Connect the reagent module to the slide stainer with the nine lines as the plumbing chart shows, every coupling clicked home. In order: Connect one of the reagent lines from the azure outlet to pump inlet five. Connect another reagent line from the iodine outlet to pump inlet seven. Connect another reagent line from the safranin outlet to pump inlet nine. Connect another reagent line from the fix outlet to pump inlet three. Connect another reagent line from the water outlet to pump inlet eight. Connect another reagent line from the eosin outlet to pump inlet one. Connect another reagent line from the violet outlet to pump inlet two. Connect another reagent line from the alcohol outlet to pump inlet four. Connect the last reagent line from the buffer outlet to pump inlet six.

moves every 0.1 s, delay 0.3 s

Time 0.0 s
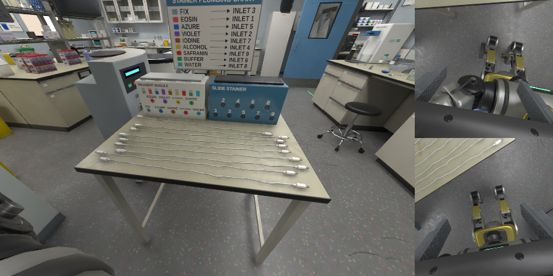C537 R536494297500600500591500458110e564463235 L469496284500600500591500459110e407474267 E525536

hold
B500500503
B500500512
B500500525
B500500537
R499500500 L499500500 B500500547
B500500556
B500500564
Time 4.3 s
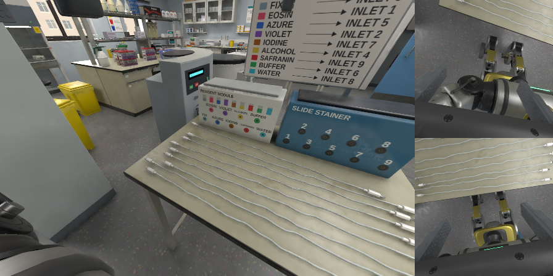C537 R536494296500600500591500458110e564463236 L469497284500600500591500459110e406474265 E525536

hold
R499500500
hold
hold
R500499500 L500499500
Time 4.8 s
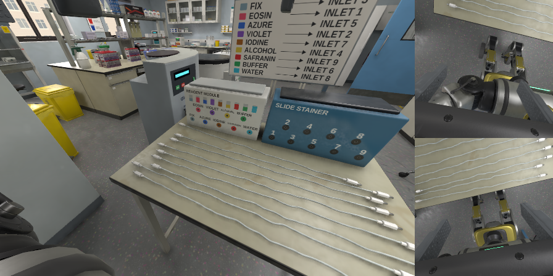C537 R536494297500600500591500458110e564463235 L469496284500600500591500459110e407474267 E525536

R500495500e500495500 L500495500e500495500
R500487500e500486500 L500487500e500486500
R500479500e500480500 L500479500e500480500
R500475500e499479501 L500475500e502477500
R500475500e499480502 L500475500e502478500
R500479500e500480501 L500478500e501479500
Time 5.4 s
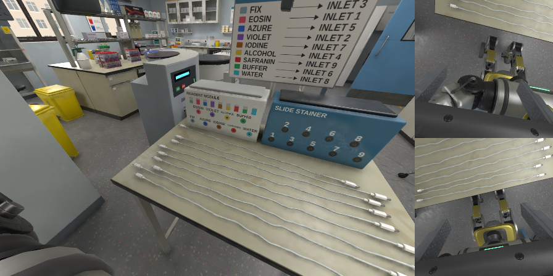C537 R536494297500600500591500458110e564464235 L469496284500600500591500459110e407475267 E525536

R500481500e500480500 L500481500e500480500
R500484500e501480499 L500485500e498481500
R500491500e502484498 L500491500e497487501
hold
L500500500
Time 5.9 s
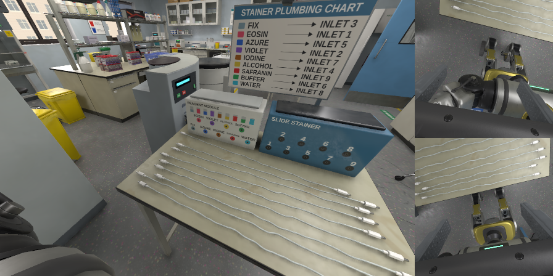C537 R536493297500600500591500458110e564464235 L469495284500600500591500458110e408474267 E525536

hold
R500499500
R500499500500500500460
R504506500501500499460
R509515500502501498460e517502496
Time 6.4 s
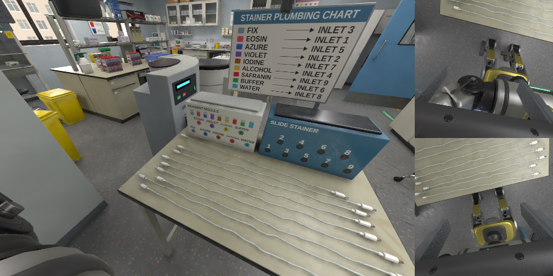C537 R536494297500600500591500458110e564463235 L469497284500600500591500459110e407474267 E525536

R516525500504502498466e530506495
R522533500506503497500e539510495
R525538499506503496500e540512494
R526541500507503496500e538513493
R527542500507503496500e535514492
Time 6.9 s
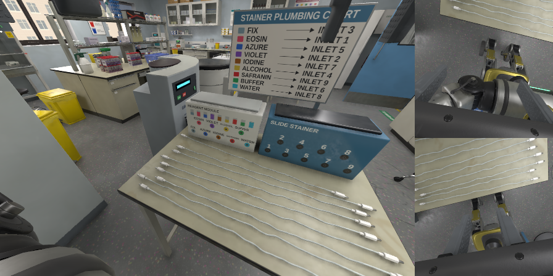C537 R541502297503600505590499457040e571464233 L469496284500600500591500459110e407474267 E525536

R527542499507503496500e533517494
R527542499507503496500
R527542500507503496500
R527542500507503495500
R527543499507504495500e521516494
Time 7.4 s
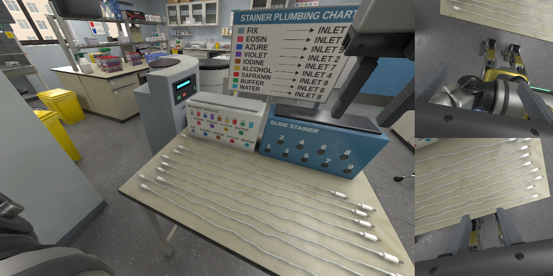C537 R555525296511598517587499451040e592472230 L469497284500600500591500459110e407474267 E525536

R528543499507504496500e522519496
R528542499507503496500
R526540499507503495500
R525539499507503495500e520524501
R522534500506502496500e523531503
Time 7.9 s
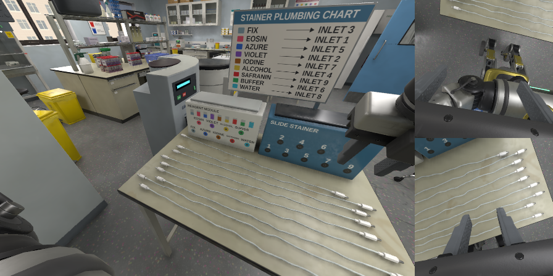C537 R570549296520593529584499446040e604481227 L469496284500600500591500459110e407474267 E525536

R520529500505502497500e522532501
R515522500504502498500e517528500
R511516500503502498500e511520500
R506509500
R502504500
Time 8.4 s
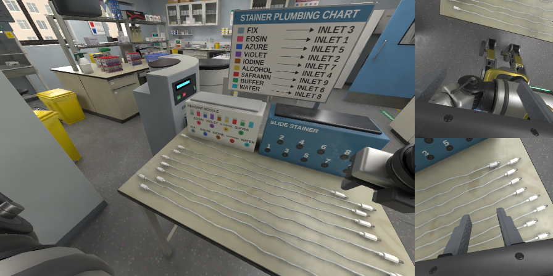C537 R582568296528588538581500442040e614494227 L469496284500600500591500459110e407474267 E525536

hold
hold
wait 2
L498501502500499500500
L496501505501497499500
L493502509502495498500e493505497
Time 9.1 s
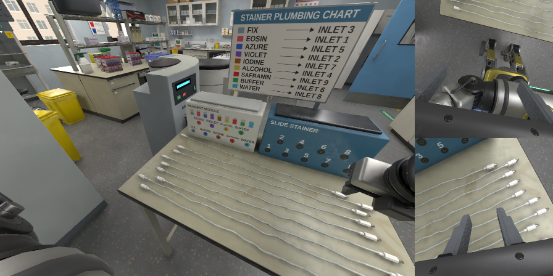C537 R585571296530587540580500441040e617500227 L469496284500600500591500459110e407474267 E525536

L490503512502493497500e490506496
R500499500501500500500 L487504514502492496500e488509497
R500500500 L485505517502490496500e486512497
L482507520502489496500e485514497
L480509522503488495500e483516497
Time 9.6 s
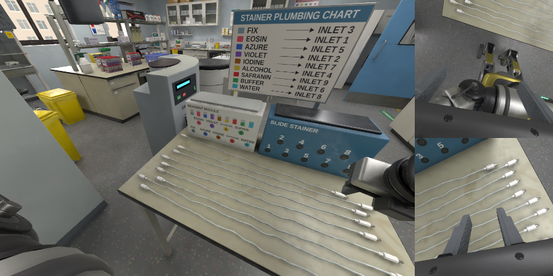C537 R585571296530587540580500441040e617500227 L465498289503600502594498467110e404476267 E525536

L478512523503487495500e482519497
L476515524502487495500e482521498
L475519525501486495500e482524500
L475522526501486495500e482526502
L477525526501487495500e483528503
